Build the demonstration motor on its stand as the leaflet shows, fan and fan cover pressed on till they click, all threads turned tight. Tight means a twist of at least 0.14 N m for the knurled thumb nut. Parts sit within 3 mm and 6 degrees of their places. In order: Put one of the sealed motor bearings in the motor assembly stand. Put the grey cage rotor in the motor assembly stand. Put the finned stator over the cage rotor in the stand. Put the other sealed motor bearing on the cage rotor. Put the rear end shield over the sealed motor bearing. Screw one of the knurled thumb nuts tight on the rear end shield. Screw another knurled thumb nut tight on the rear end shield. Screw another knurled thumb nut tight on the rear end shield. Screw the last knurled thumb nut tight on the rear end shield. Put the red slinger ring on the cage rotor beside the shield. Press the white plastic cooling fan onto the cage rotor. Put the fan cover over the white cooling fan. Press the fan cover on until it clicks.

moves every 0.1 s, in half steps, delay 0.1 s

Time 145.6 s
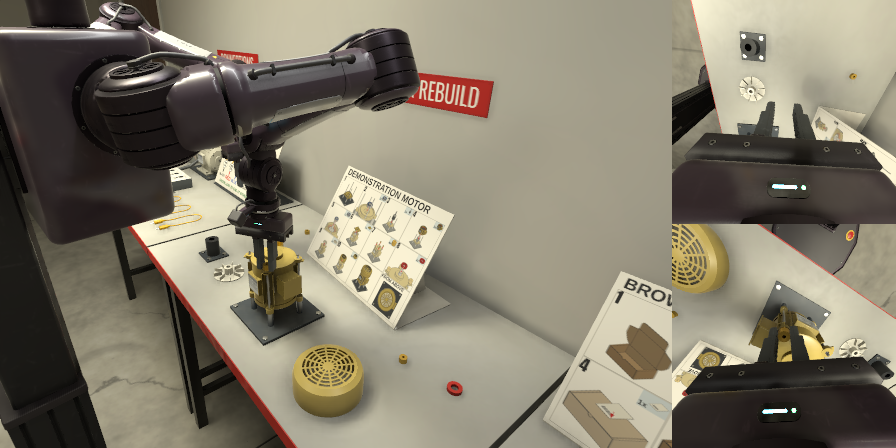C525 R465616439500600500409500541017e515510400 L438599524500600500578500563026e370499522

R503500500501616498500e507520492
R503500500500616500500 Le502508501
R503500500500616500500
R504500498501616498500
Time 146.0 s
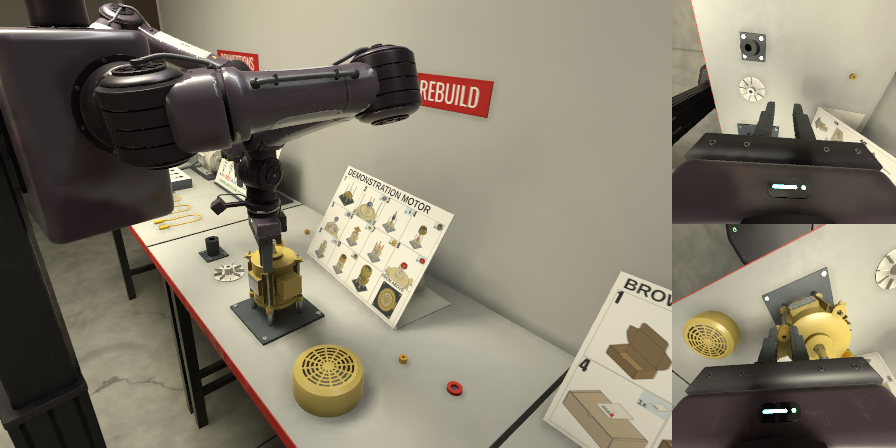C525 R465616439499600500474500597017e517515398 L438600524500600500578500563026e370500522

R504500498501616498500e504518493
R504500498500616500500e497496503
R503500497500616500500e497492503
R503500497498614499500
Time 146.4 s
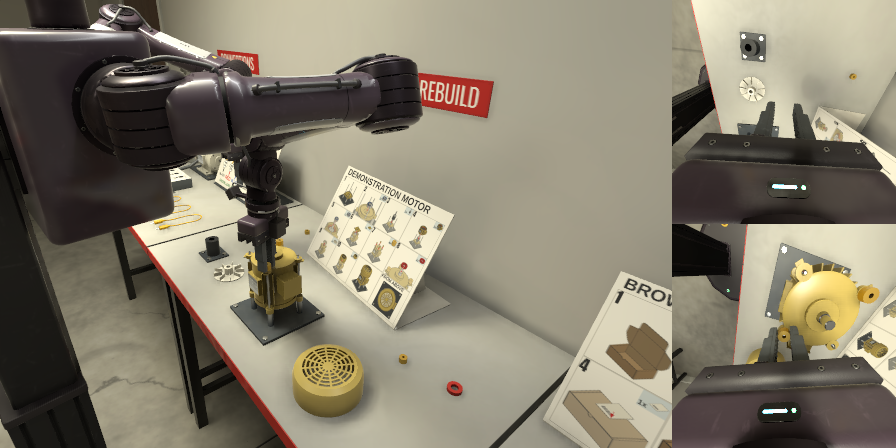C525 R465616440499600500568500574017e518518397 L438599524500600500578500563026e370500522

R503500497498614499500e502504501
R503500497500616500500e497490503 Le504496501
R501500496500616500500
R501500496500606500510e501512496
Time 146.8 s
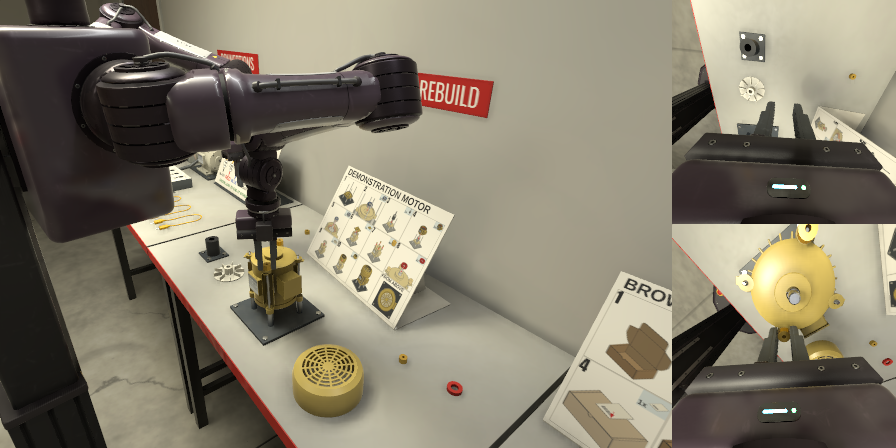C525 R465616440500600500600500505017e517518397 L438600524500600500578500563026e370499522

R501500496500566500500
hold
R501500496500504500500
R500500497500492500500
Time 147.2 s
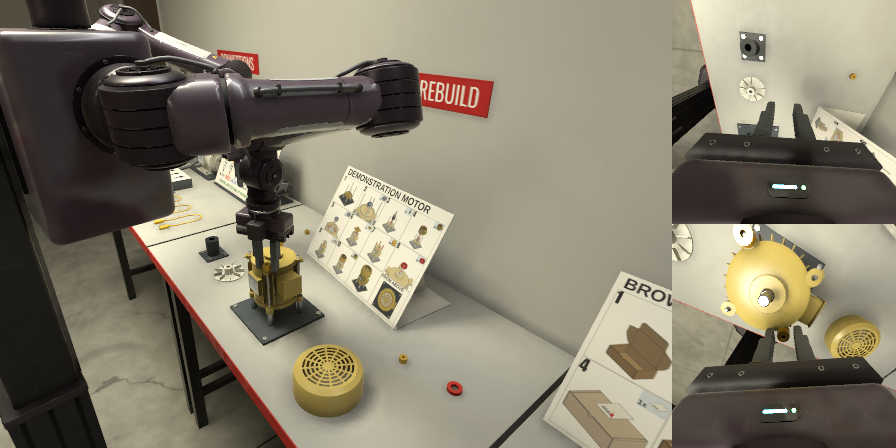C525 R465616439500600500594500466027e518520396 L438599524500600500578500563026e370500522

R498498499500452500500
R497498497500410500500
R498498496500390500500e496478507
R500498497500388500500
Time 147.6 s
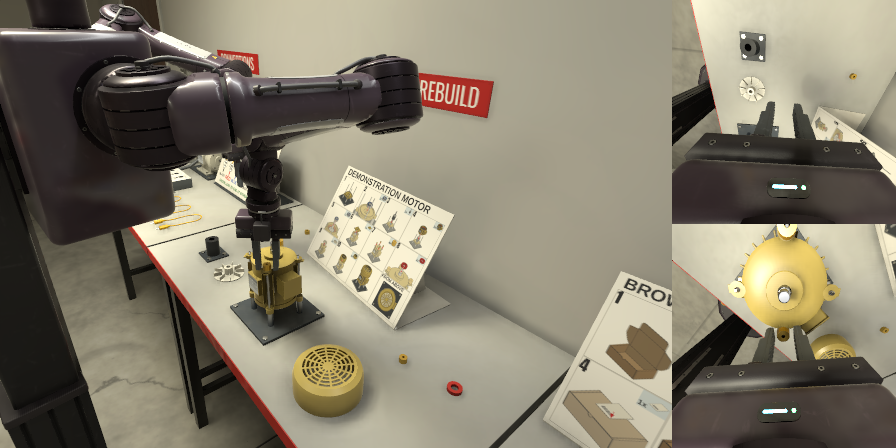C525 R465616439500600500599500511027e518519397 L438599524500600500578500563026e370500522

R498500499502388501500
R498500496500388500500e495480506
R500498497501388498500
R500498497500388500500e493476508
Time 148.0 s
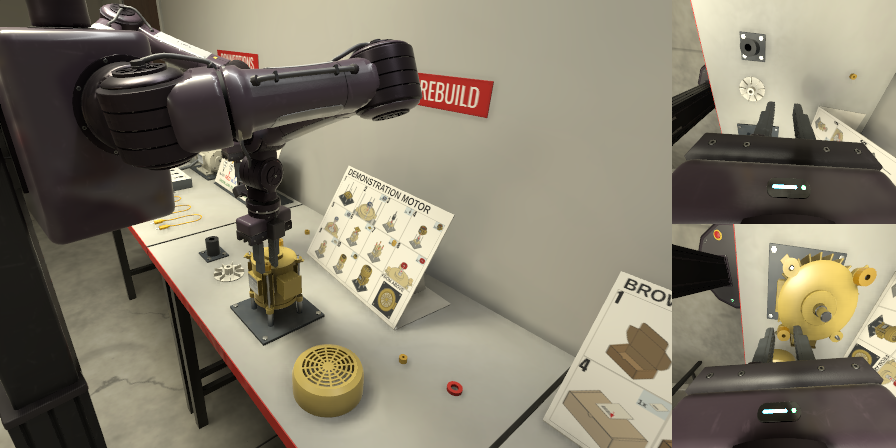C525 R465616439500600500556500583027e516514399 L438600524500600500578500563026e370500522

R500498497500388500500
R498500499500390500500
R500500497500388500500e493476508
R500498497502388501500
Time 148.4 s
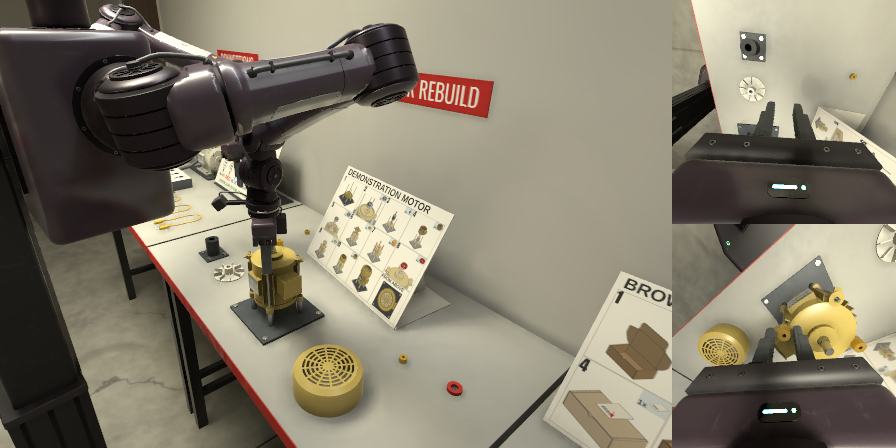C525 R465616439500600499474501597027e515509400 L438599524500600500578500563026e370500522

R498498496502388501500e489474506
R498500496500388500500
R498498499501388498500
R500498500501390498500e489474509
